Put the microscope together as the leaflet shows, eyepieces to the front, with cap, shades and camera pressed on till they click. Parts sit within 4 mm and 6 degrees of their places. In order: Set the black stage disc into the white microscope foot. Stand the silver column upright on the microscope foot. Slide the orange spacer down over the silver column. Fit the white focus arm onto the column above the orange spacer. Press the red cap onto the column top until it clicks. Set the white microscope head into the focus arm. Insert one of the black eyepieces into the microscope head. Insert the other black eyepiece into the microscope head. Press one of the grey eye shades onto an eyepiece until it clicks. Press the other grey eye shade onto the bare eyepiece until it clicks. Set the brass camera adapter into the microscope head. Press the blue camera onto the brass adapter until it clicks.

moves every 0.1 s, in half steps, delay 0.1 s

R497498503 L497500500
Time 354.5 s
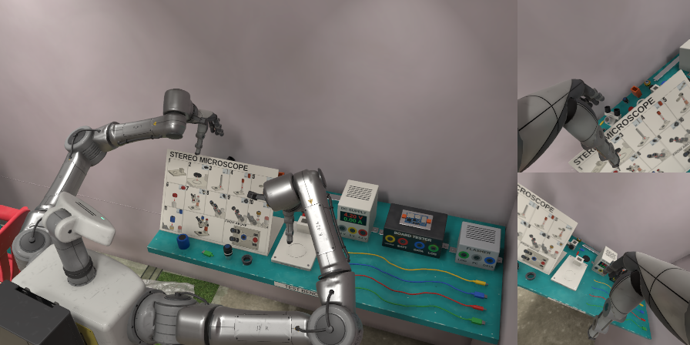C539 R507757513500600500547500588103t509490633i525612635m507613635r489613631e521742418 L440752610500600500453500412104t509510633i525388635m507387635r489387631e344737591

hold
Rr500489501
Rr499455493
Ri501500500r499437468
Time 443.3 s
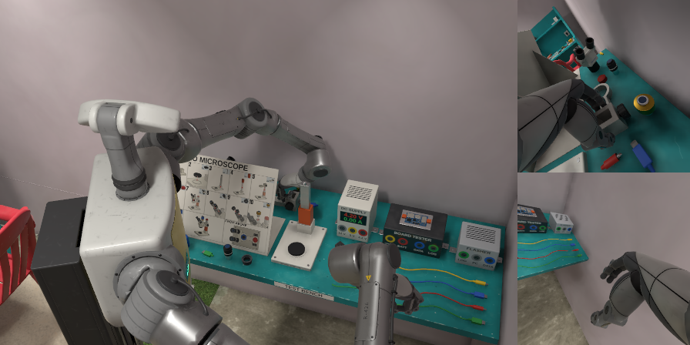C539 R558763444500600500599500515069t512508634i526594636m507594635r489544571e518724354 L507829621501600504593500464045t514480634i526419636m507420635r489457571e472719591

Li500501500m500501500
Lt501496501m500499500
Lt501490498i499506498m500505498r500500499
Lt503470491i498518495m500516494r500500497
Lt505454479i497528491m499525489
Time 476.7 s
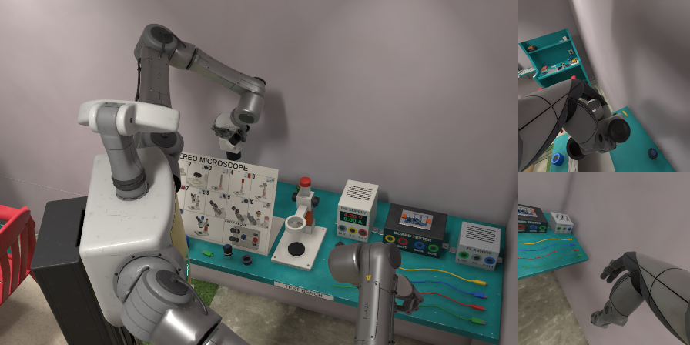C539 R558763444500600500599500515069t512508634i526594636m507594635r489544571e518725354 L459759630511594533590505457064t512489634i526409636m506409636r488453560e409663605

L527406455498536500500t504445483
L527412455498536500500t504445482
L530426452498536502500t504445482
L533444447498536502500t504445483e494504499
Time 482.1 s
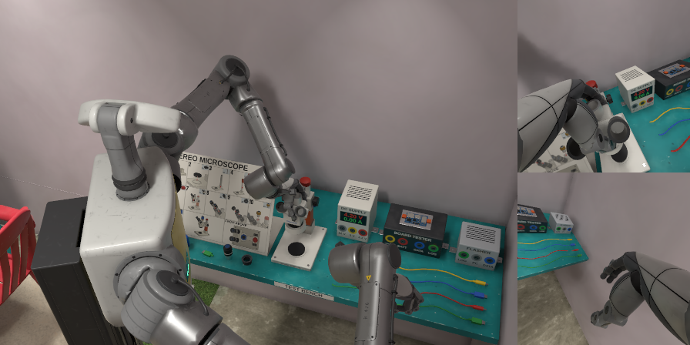C539 R558763444500600500599500515069t512508634i526594636m507594635r489544571e518724354 L510787561529596497468507405063t512489634i526410636m508409636r488453560e461689602

L497502497t503445482
L495502497t503445482m498532489
L495502497t503445483
L497502497t503445483
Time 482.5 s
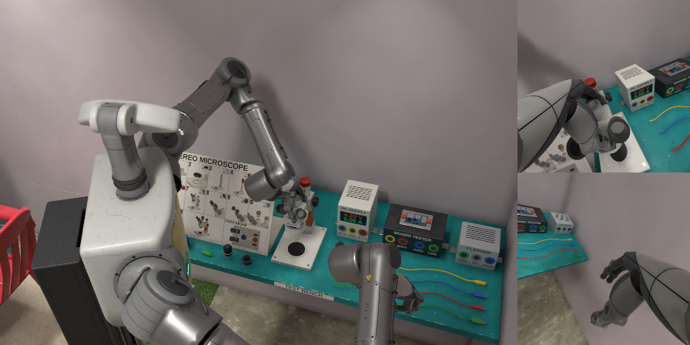C539 R558763444500600500599500515069t512508634i526594636m507594635r489544571e518724354 L510789561529596497468507406063t512489634i526410636m508409636r488453560e462691601

L498502498t503445483
L498502498t503445483
L497502497t503445483
L497500497t503445483
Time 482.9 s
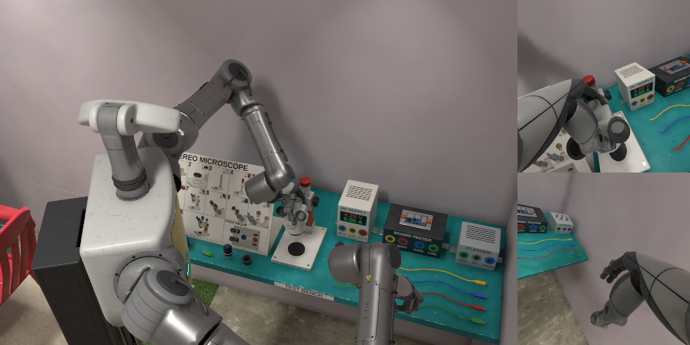C539 R558763444500600500599500515069t512508634i526594636m507594635r489544571e518724354 L510791561529596497468507405064t512489634i526410636m508409636r488453560e462693601

Lt503445483
Lt503445483
Lt503445483
Lt503445483
R500490490500498500500 L498500498500500500500t500470495i499516498m499517496
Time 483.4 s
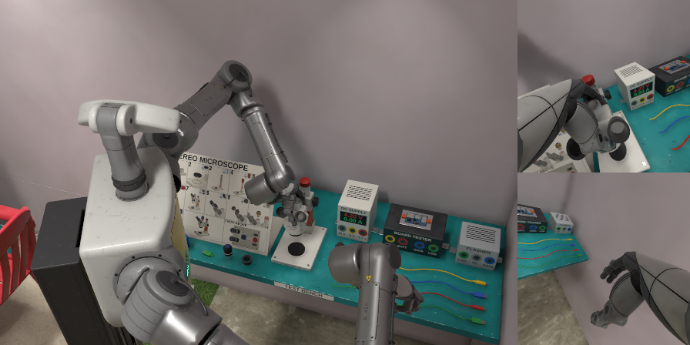C539 R558763444500600500599500515069t512508634i526594636m507594635r489544571e518724354 L510791561529596497468507405064t512489634i526410636m508409636r488453560e462693601

R501474475500492500500 L498498498t500501500i500501500m500501500
R502456456500486500500 Li500499500m500499500
R507440441500480500500 L498496498t500499500
R509430430500478500500 Lt500497500i500498500m500498500
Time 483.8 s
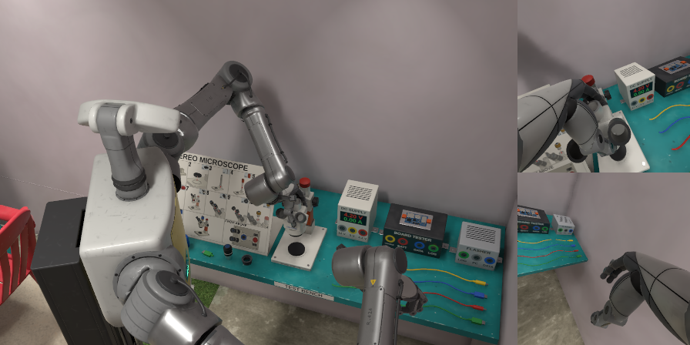C539 R559756438500600500597500523069t512508634i526594636m507594635r489544571e517720348 L510792561530595497468507405069t511494633i526409636m508408636r488453560e463694601

R508426426500476502500e464448432 Lt500498500i500498500m500498500
R508426426500476502500e459456436 Lt500501500i500495500m500495500
R509430430500478500500 L498496500t499505500i500492500m500493500r500502505
R507442443500482500500 L496488501t499507500i499490500m499491500r500501505
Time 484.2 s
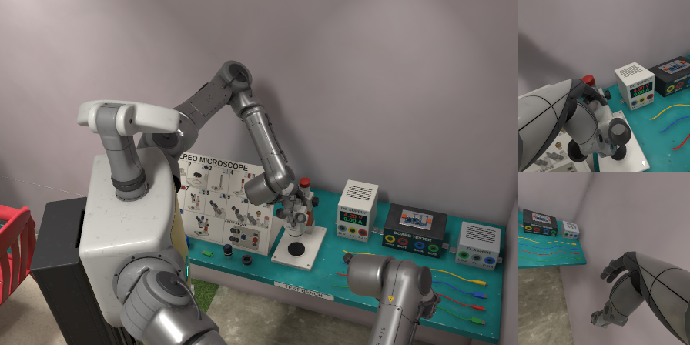C539 R561741422500600500592500540069t512508634i526594636m507594635r489544571e509709333 L510791561529596497468507405073t511495633i526405636m508405636r488453560e463693601

R505458458500488502500 L494470499i499494500m499495500r501501506
R502472475500492502500 L492456500t500501500m499499499r501501506
L490450500t500498500i500501499m500502499e492464502
L495448497501500504500i500502500r500502504
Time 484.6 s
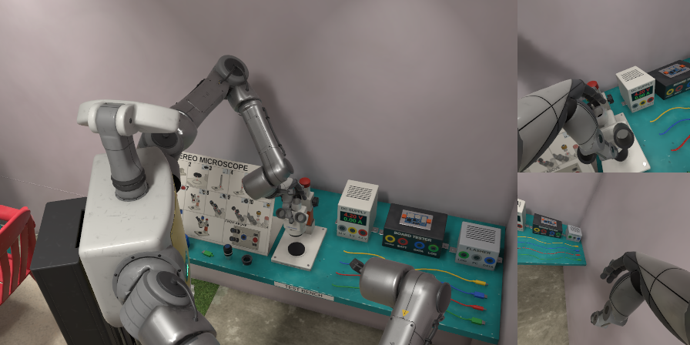C539 R562733414499600500588500548069t512508634i526594636m507594635r489544571e503702326 L509784561529596497468507405085t510500633i525398636m507399635r489455568e460689602

L500446492502500508500i500502500m500501500r500501502
L512440481501500512500
R498498498 L528434469503498520500i500501500
L539432462502498528500
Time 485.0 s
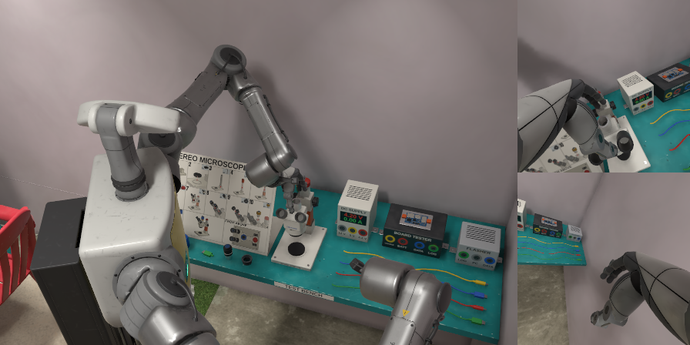C539 R562733414499600500588501548069t512508634i526594636m507594635r489544571e503702326 L510772558523597498468506405082t511498633i525400636m507400635r489457571e460681601

L542432460503498530500
L537442465502500526500
L527456473500500518500
L513474485500500510500
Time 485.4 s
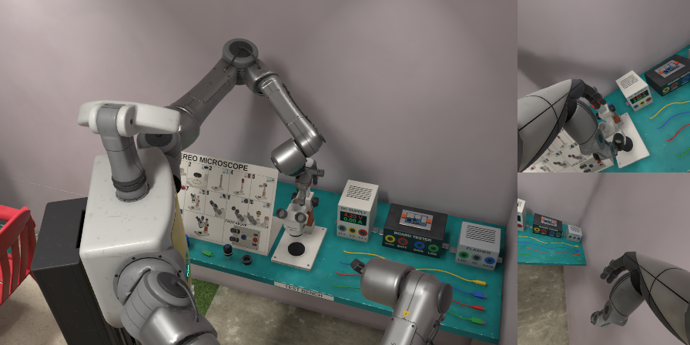C539 R563733414499600500588501548069t512508634i526594636m507594635r489544571e503702326 L518759551502600500468501405082t511498633i525400636m507400635r489457571e470674595

L503488493
hold
hold
hold
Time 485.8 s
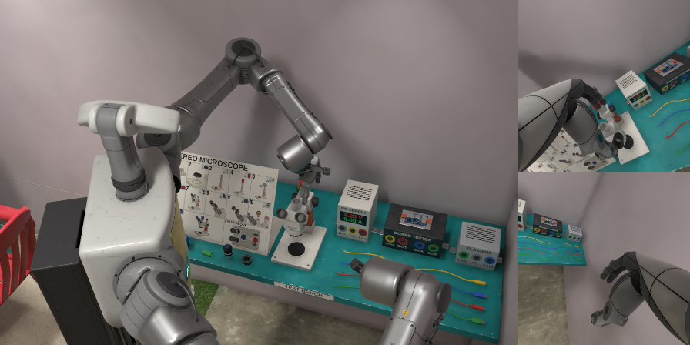C539 R562733414499600500588501548069t512508634i526594636m507594635r489544571e503702326 L519757549500600500468500405082t511498633i525400636m507400635r489457571e473673593

hold
L498500500
L497502505
hold
hold
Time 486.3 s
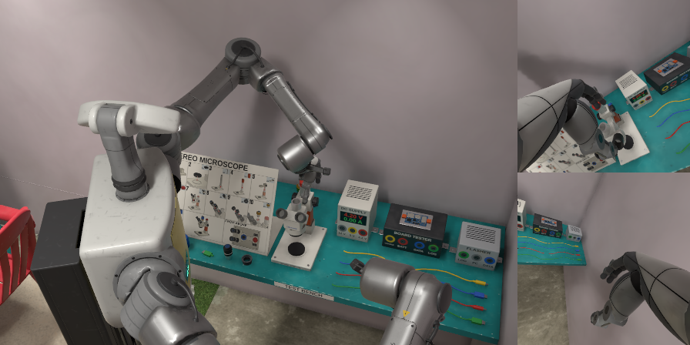C539 R562733414499600500588501548069t512508634i526594636m507594635r489544571e503702326 L519757550500600500468500405082t511498633i525400636m507400635r489457571e473673594

hold
hold
B498506508
B493518523
B487531539
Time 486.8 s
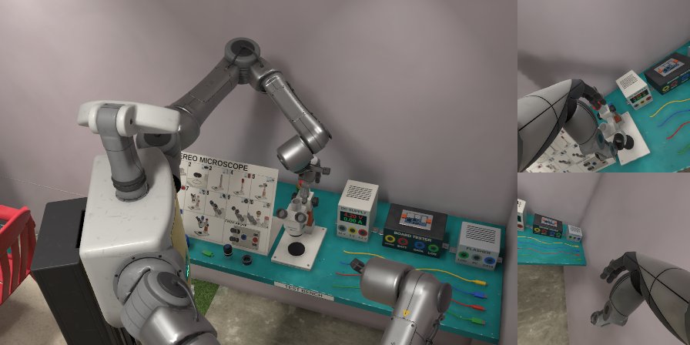C539 R563733415499600500587501549069t512508634i526594636m507594635r489544571e504702328 L518757551499600501469500405082t511498633i525400636m507400635r489457571e471673595

B483541552
B480548562
B478552566
L500496494500500500500 B479550564
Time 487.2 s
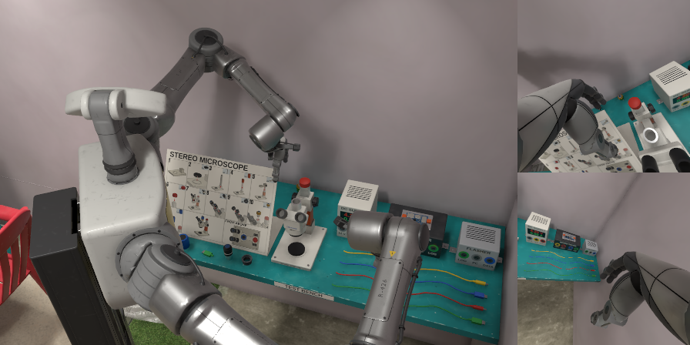C539 R556733455499600500579501561069t512508634i526594636m507594635r489544571e512702359 L492758582499600500484500401082t511498633i525400636m507400635r489457571e438673618

B480545558
B485536548
B490525533
B495512516
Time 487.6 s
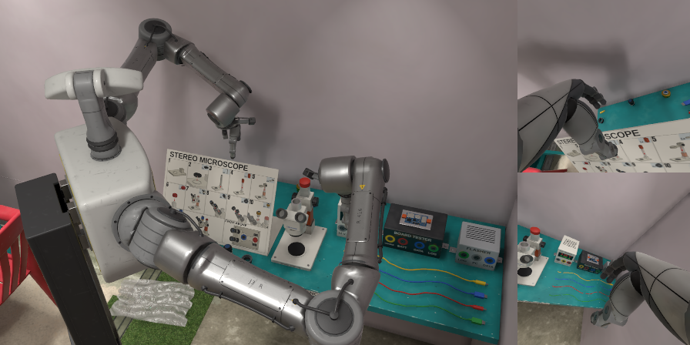C539 R542732498499600499567501574069t512508634i526594636m507594635r489544571e515702395 L457757612499600500501500400081t511498633i525400636m507400635r489457571e397672639

hold
L509500493
hold
hold
